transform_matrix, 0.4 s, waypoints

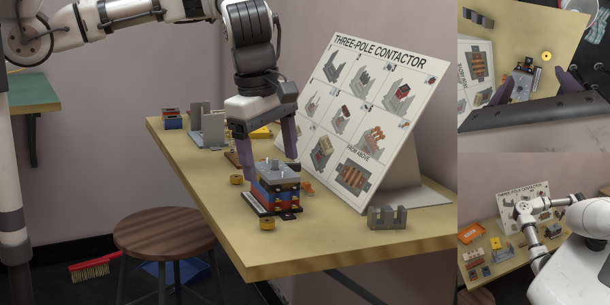R 425 -522 105, 17 -7 -98, -98 -5 -17, 83. Base. Camera -180 -1173 424, 59 74 -32, 78 -62 0
matrix: 0.036 -0.985 0.171 0.425 -0.996 -0.048 -0.070 -0.522 0.077 -0.168 -0.983 0.105; gripper: 0.083
base: 0.000 0.000 0.000

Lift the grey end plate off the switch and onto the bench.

matrix: 0.708 -0.649 0.279 0.458 -0.649 -0.753 -0.106 -0.491 0.279 -0.106 -0.954 0.110; gripper: 0.105
